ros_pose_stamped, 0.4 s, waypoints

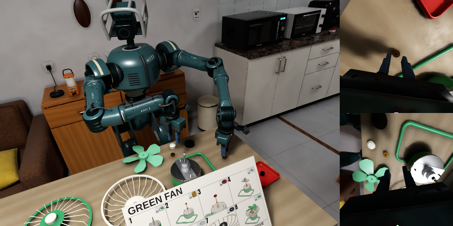R 453 -66 142, 0 0 -100, 97 23 0, 33. L 585 124 46, 0 0 -100, 42 -91 0, 29. Base. Camera 1110 -497 759, -72 46 -52, 58 81 -9
right_pose: {position: {x: 0.4535, y: -0.0663, z: 0.1422}, orientation: {x: 0.620, y: 0.784, z: 0.000, w: 0.002}}
right_gripper: {position: 0.0331}
left_pose: {position: {x: 0.5848, y: 0.1242, z: 0.0456}, orientation: {x: -0.976, y: -0.217, z: 0.002, w: 0.002}}
left_gripper: {position: 0.0285}
base: {forward: 0.0000, left: 0.0000, turn_left: 0.000}

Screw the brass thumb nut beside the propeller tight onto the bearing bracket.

right_pose: {position: {x: 0.4112, y: -0.0537, z: 0.0687}, orientation: {x: 0.492, y: 0.871, z: -0.001, w: 0.001}}
right_gripper: {position: 0.0280}
left_pose: {position: {x: 0.5847, y: 0.1243, z: 0.0459}, orientation: {x: -0.976, y: -0.217, z: 0.002, w: 0.002}}
base: {forward: -0.0001, left: 0.0001, turn_left: 0.000}
